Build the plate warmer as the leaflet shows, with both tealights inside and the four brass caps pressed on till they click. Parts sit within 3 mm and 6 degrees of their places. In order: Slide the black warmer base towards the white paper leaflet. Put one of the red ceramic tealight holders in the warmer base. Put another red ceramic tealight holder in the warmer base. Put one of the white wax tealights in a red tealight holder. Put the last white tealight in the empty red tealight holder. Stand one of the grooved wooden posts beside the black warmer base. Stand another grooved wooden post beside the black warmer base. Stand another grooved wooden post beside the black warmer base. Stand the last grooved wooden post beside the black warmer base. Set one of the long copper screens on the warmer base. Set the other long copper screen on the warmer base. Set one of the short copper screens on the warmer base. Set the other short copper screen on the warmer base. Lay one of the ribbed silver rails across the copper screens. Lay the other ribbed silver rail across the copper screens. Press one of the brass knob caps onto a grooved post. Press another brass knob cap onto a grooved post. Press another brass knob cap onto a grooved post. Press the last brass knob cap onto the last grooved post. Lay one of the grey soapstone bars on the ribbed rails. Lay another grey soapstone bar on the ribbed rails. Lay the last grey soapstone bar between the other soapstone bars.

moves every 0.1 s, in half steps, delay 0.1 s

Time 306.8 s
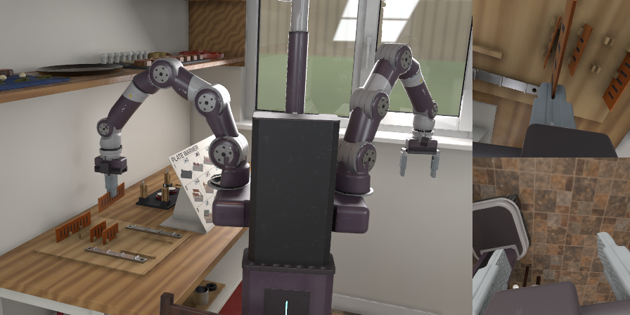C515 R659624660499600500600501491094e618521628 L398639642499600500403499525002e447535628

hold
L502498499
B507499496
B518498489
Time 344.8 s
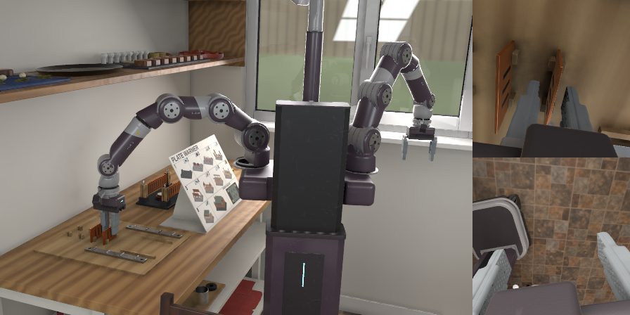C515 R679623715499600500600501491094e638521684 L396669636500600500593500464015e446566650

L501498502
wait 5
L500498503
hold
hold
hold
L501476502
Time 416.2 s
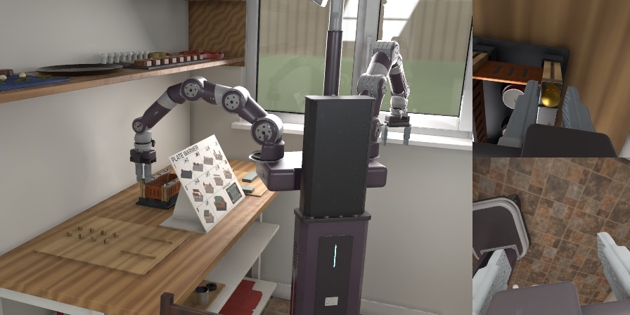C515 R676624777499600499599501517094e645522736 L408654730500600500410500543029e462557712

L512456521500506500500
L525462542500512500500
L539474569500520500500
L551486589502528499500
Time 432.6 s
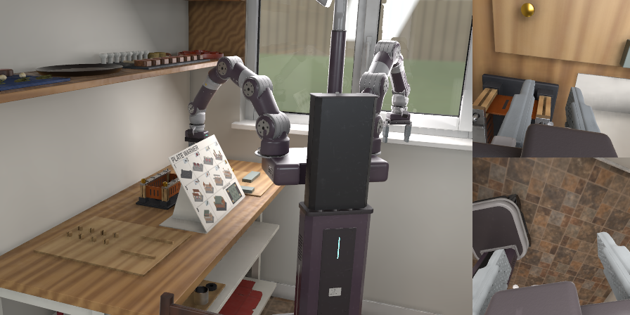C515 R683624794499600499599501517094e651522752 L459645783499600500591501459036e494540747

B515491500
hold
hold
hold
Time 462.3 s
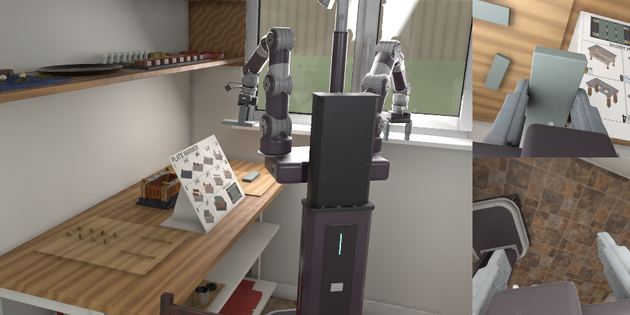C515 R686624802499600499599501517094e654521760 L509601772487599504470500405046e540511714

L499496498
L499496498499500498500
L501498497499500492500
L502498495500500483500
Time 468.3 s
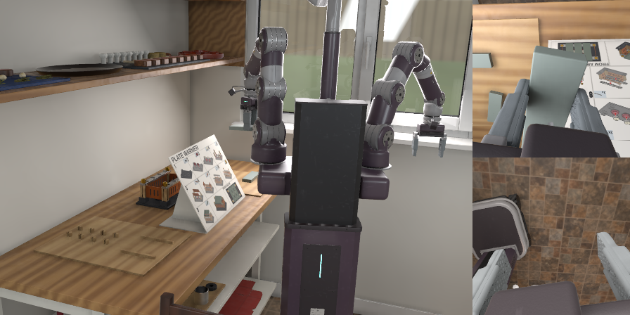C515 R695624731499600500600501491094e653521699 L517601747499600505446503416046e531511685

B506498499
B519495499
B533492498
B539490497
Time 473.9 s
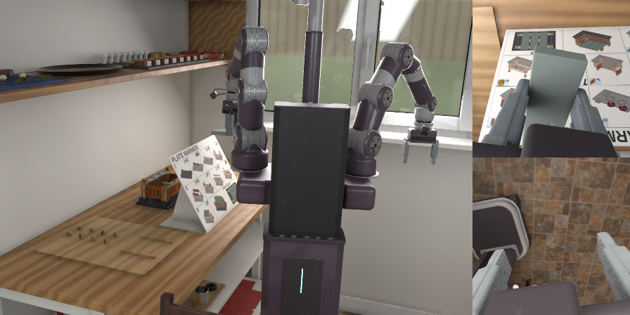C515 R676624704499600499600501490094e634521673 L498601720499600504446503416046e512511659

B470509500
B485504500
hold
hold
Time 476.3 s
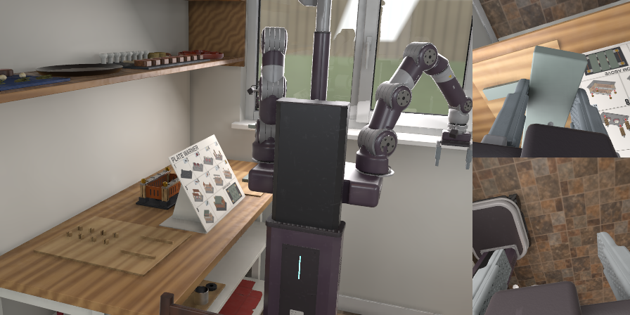C515 R702623691499600500594501465094e654521671 L534601752500600505426504433046e532511689

hold
hold
hold
hold
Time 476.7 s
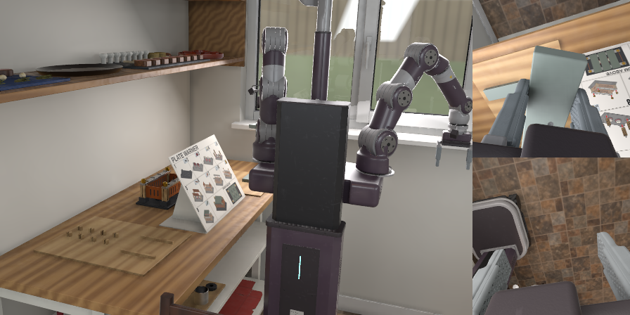C515 R703624692499600500594501465094e655521672 L535601753500600505426503433046e532511689

B504500500
B517500500
B531500499
B538500499
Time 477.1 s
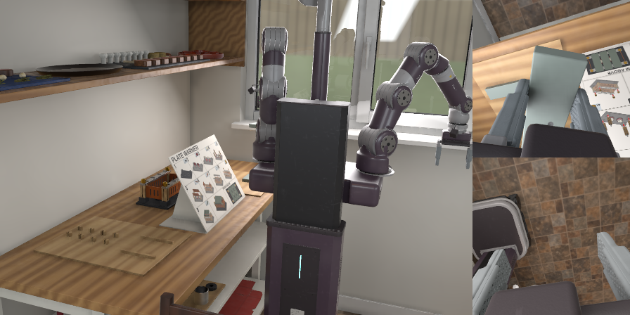C515 R703623693499600500594501465094e655521674 L535600754500600505426504433046e533511692

B534500499
B521500500
hold
hold
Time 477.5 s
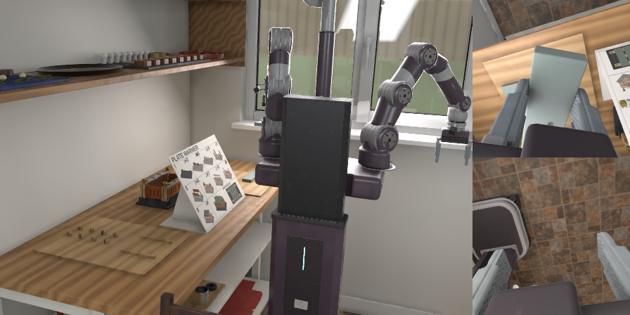C515 R709624708499600499594501465094e660521686 L541601770500600504426502433046e538511704

hold
hold
hold
hold
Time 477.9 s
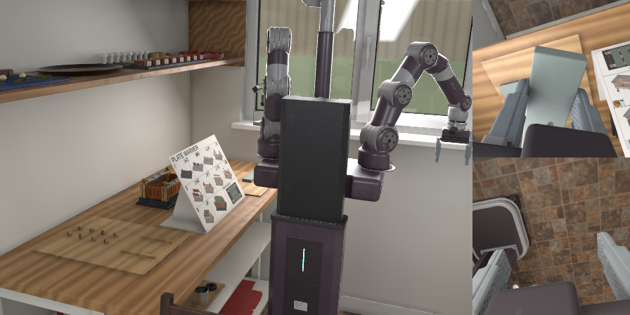C515 R708624706499600500594501465094e660521686 L540601767500600505426504433046e538511704

hold
hold
hold
hold
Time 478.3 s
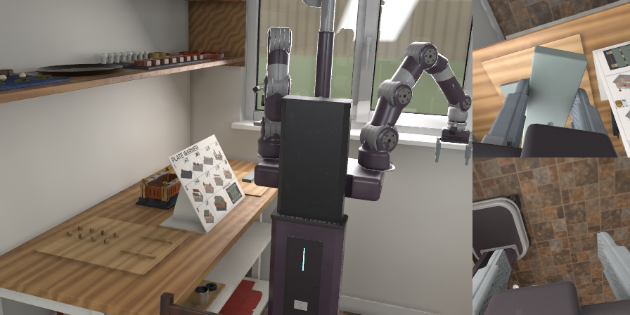C515 R708624706499600500594501465094e660521686 L540601767500600505426503433046e538511704

B502500500
B512500500
B527499501
B539499501
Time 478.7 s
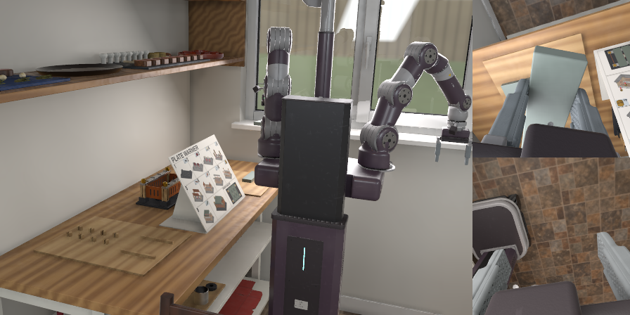C515 R709623707499600500594501465094e661521688 L541600768500600505426504433046e538511706

B541499501
B532499501
B516499501
hold
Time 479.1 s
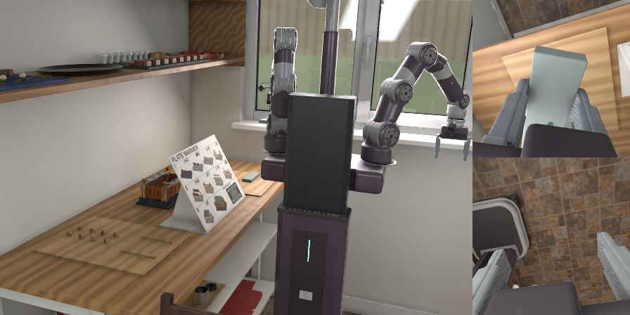C515 R716624725499600499594501465094e666521702 L548602786500600504426502433046e544511720

hold
hold
hold
hold
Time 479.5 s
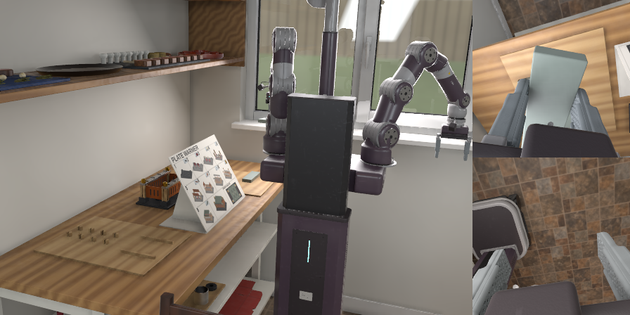C515 R714623722499600500594501465094e666521703 L546600783500600505426504433046e544511720

hold
hold
hold
hold
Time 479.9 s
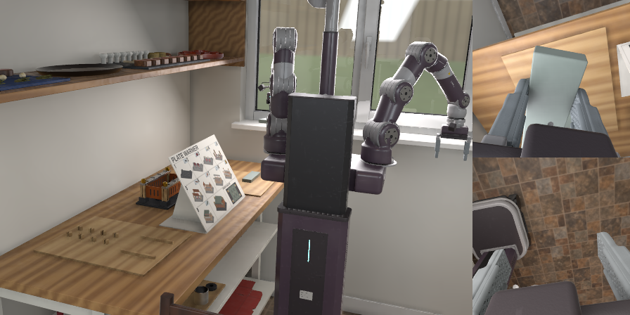C515 R715624723499600500594501465094e667521703 L547601784500600505426503433046e544511721

hold
B501500505
B504498518
B509497536
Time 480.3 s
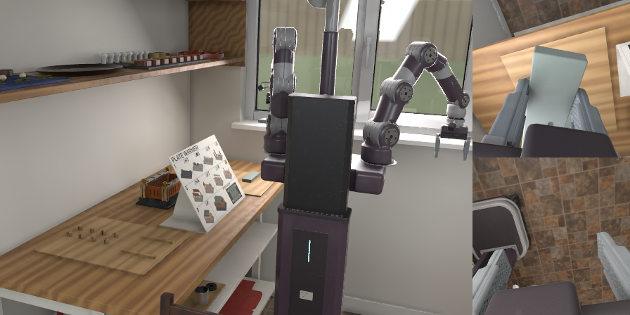C515 R715624724499600500594501466094e667521703 L546601784500600505427503432046e544511720

B513496552
B515496561
B514495562
B512496554
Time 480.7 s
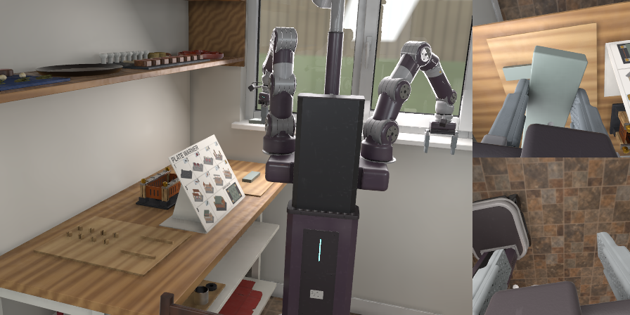C515 R712624745499600500598501479094e667521718 L537601782500600505436503423046e543511719

B509497540
B505498522
hold
hold
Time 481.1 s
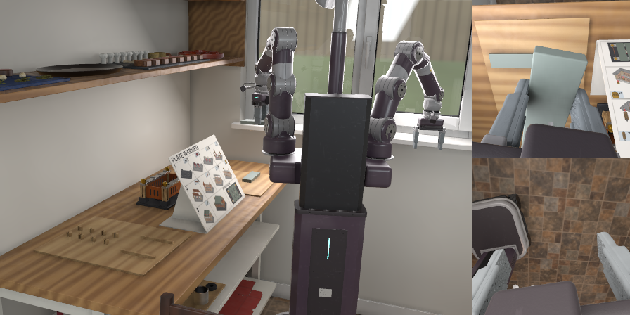C515 R707624764499600499600501491094e666521732 L529601779499600505446503416046e543511717

hold
hold
hold
B500502500
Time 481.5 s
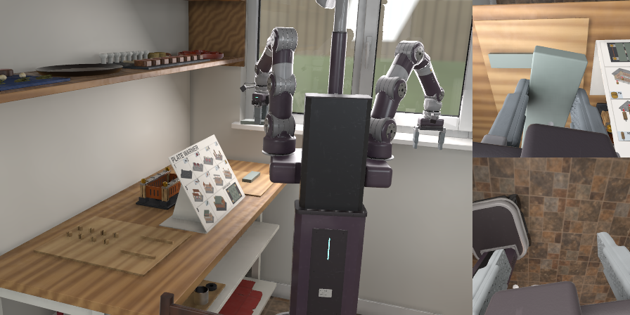C515 R707624764499600500600501491094e666521732 L529601779499600505446503416046e543511717

B502509500
B505517500
B506519500
hold
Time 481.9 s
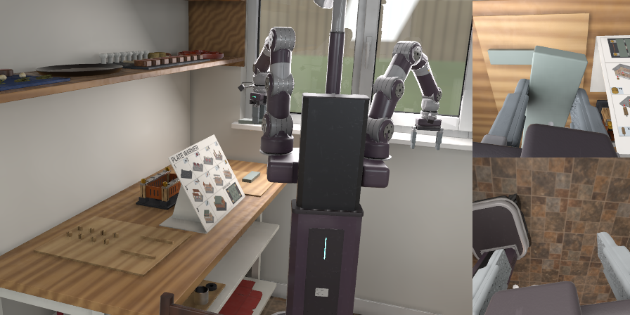C515 R703624765499600500600501491094e662521733 L525600780499600505446503416046e540511718

hold
hold
hold
hold
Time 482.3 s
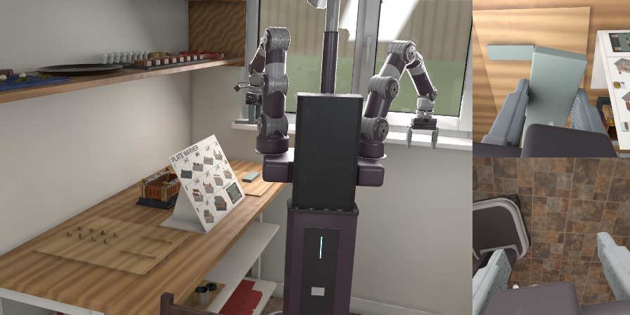C515 R702624766499600500600501491094e660521734 L524601781499600505446503416046e537511719

hold
hold
hold
hold
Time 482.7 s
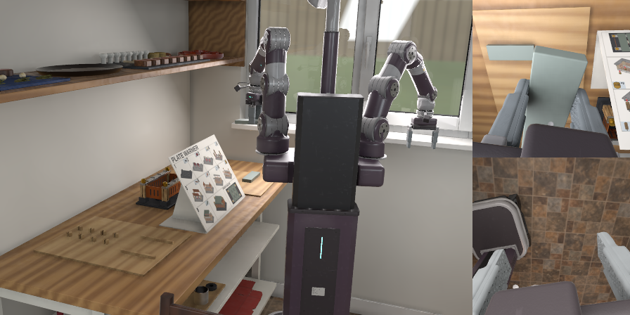C515 R701624766499600499600501491094e660521734 L523601781499600505446503416046e537511719

hold
hold
L482506516500482500500
L462514532503464500500
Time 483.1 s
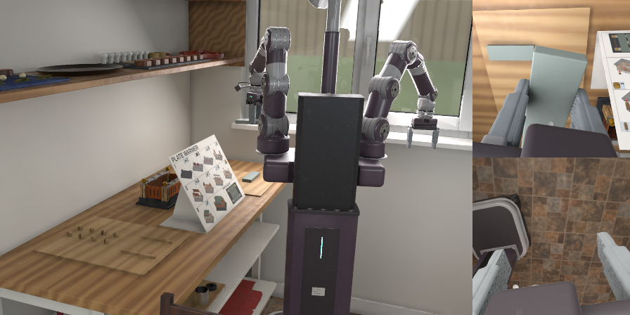C515 R701624766499600500600501491094e660521734 L523601781499600505447503415046e537511719

L446522549503448500500
L438524554502440503500
L431526555502436503500
L430526553504436505500
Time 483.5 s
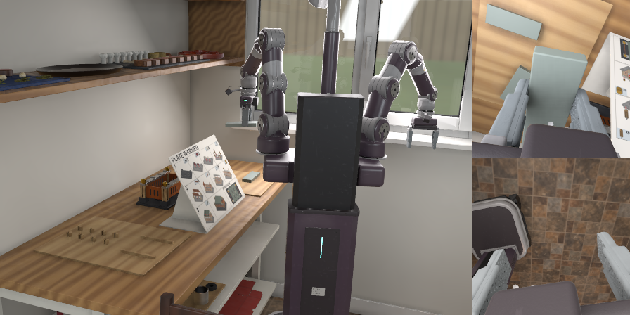C515 R701624766499600500600501491094e660521734 L514605790497600504477503403046e533512732

L426526548504434505500
L427524545504436505500
L432522536502444503500
L444522528502452503500
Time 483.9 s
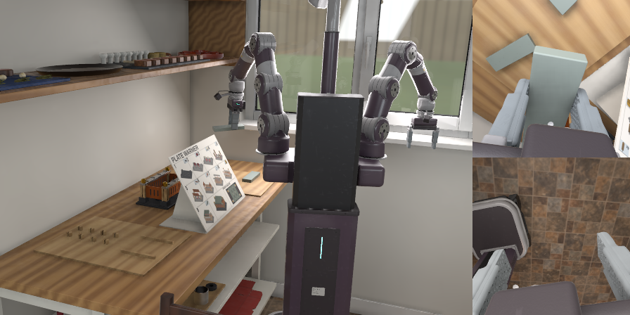C515 R701624766499600500600501491094e660521734 L497612802493600503528504404046e525517746

L454528518502462503500
L462536512502470503500
L461536511502470503500
L454532511500464503500
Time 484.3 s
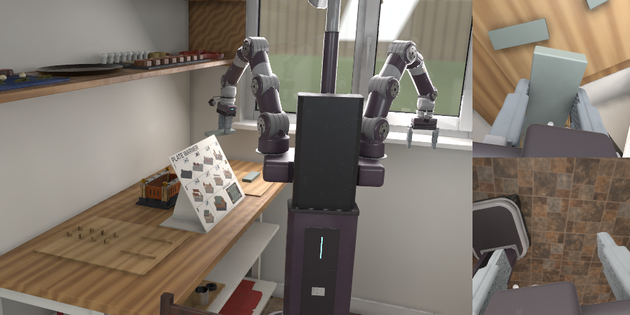C515 R701624766499600500600501491094e660521734 L488619806492600501552505415046e519521754

L443532509500456503500
L433536506501450504500
L427540501501444504500
L424542493500442503500
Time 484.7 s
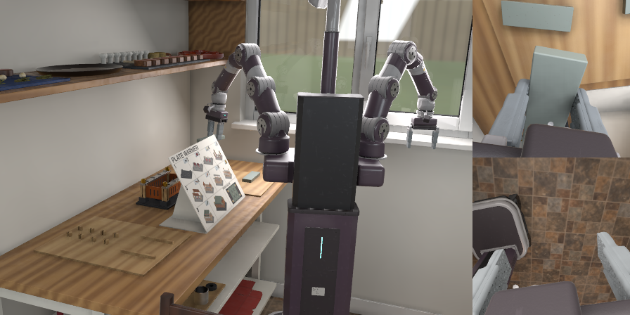C515 R701624766499600500600501491094e660521734 L476627808490600498577506437046e511528761

L431534486500448503500
L439526480501452504500
L440520472501452504500
L439520463500446503500
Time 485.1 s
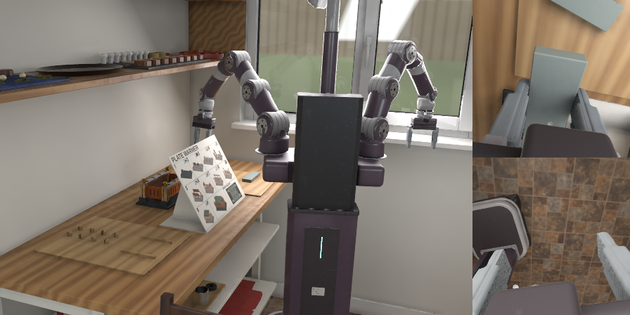C515 R701624766499600500600501491094e660521734 L462634806491599494595507469046e502535765

L437526454498442501500
L439532446497440502500
L442528440498440504500
L446520435498438504500
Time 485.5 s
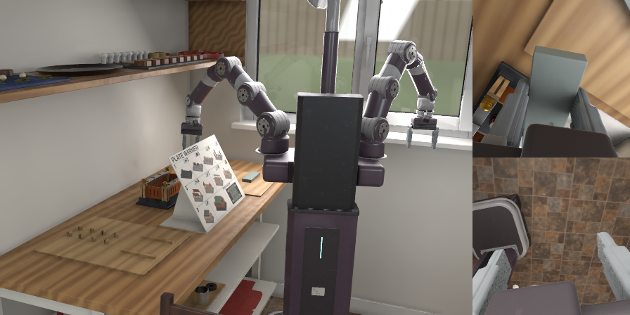C515 R701624766499600500600501491094e660521734 L449641796494599489599507511046e493542764

L450512430497436502500
L453510425497436500500
L458504422497436500500
L463500421496434501500
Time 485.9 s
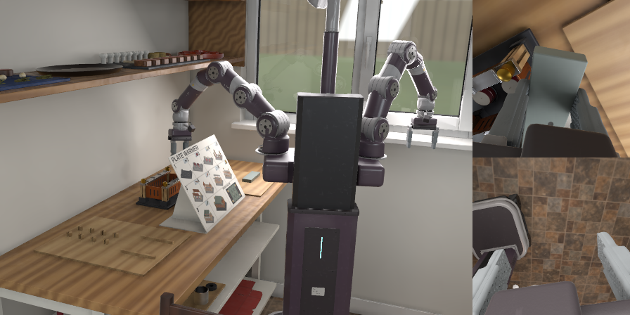C515 R701624766499600500600501491094e660521734 L438644782499599486584508554046e484546759

L466498421496436501500
L471498425497440500500
L477502438498450501500
L483508453498464501500
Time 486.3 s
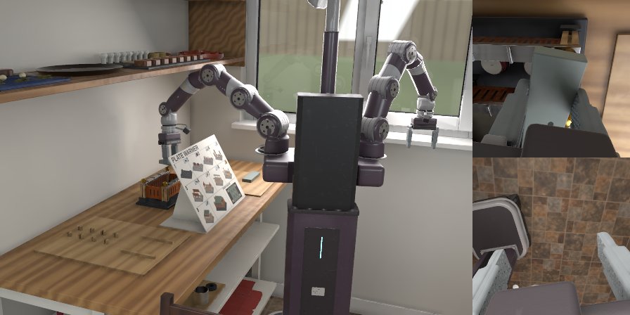C515 R701624766499600500600501491094e660521734 L432645768506599485556509583046e477547750

L491516470497478500500
L496520484499486498500
L500514493
L502502496
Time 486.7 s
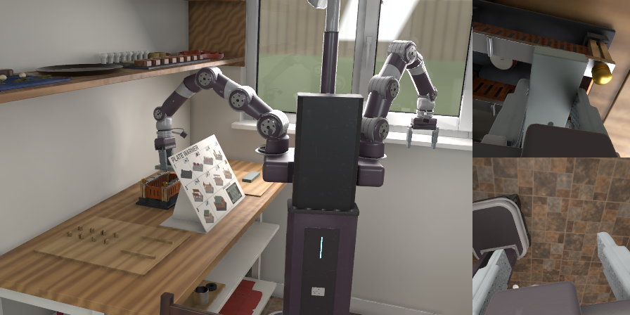C515 R701624766499600500600501491094e660521734 L429649761509598485538510592046e474550747

hold
hold
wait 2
L503496500
hold
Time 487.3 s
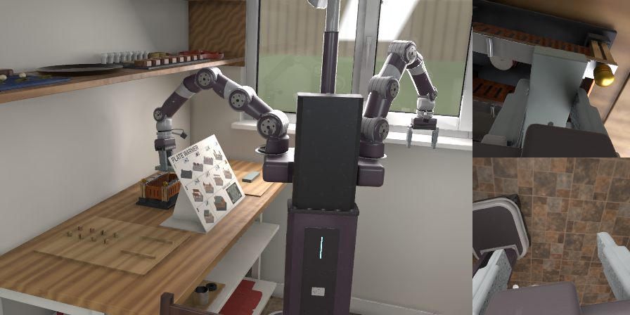C515 R701624766499600500600501491094e660521734 L429649760509599485538510592046e474551747

hold
hold
L503498498
L504502499
L504506499
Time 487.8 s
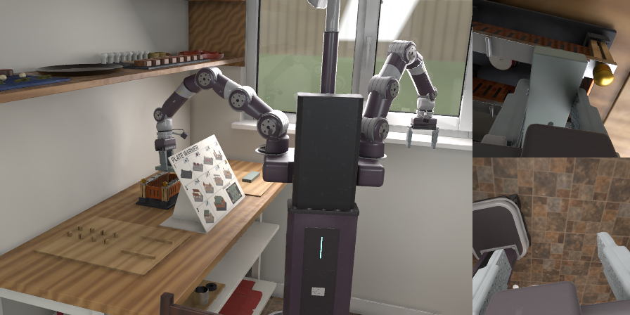C515 R701624766499600500600501491094e660521734 L429650760509599485538510592046e474551747

L504508499
L503508498
L503506500
L502502503
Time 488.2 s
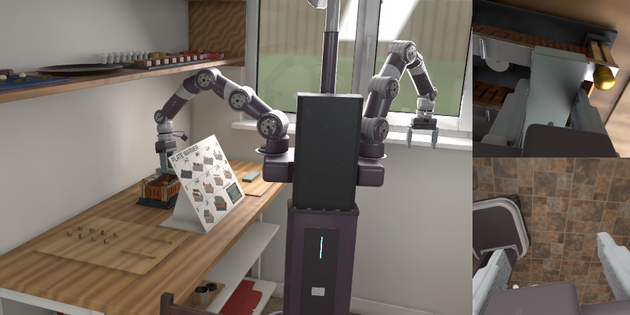C515 R701624766499600500600501491094e660521734 L430652761509599485538510592046e473552747

L504498505503500498500
L503498500511500495500
L502500496515500494500
L501498494512500496500
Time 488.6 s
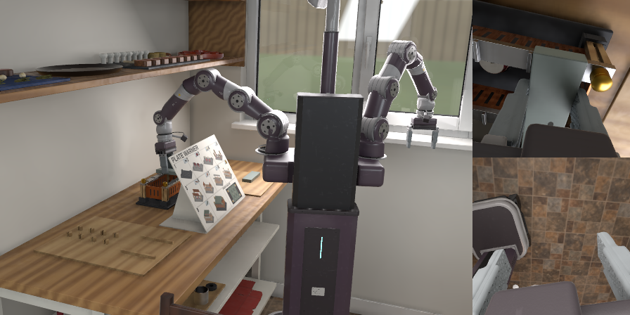C515 R701624766499600499600501491094e660521734 L430653761511599490538505592046e472552747

L501498494506500498500
L502500499
hold
L502498499
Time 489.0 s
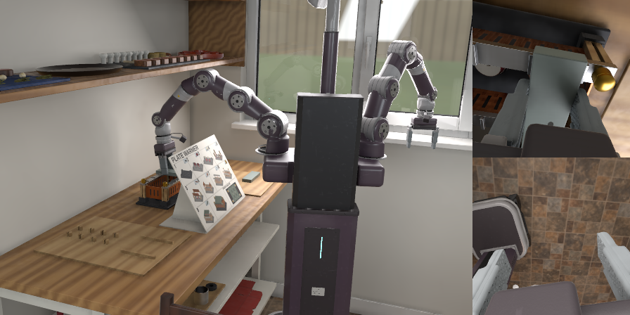C515 R701624766499600500600501491094e660521734 L430654761512599495538500592046e472553745

hold
hold
L502500499500500500510
hold
hold
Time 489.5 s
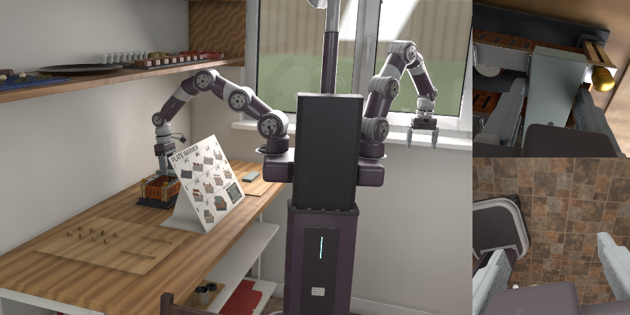C515 R701624766499600500600501491094e660521734 L430654761512599495538500592056e472552745

hold
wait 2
L502480499
L503462500
L507458513500506500500
